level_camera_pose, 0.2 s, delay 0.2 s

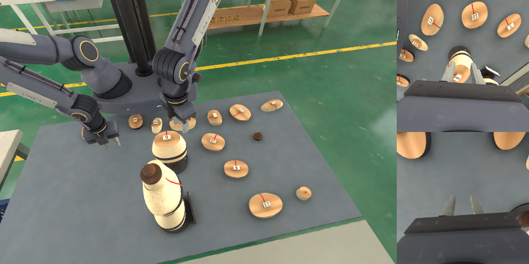R -366 634 390, 0 100 0, 94 0 33, 36. L -67 479 373, 0 100 -1, 66 0 -75, 37. Base. Camera 691, -1 81 58, 100 2 0
R409659347500600500594500533036 L483620343500600499566500425037 B500500500

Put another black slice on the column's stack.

L497628350500600500598500479037
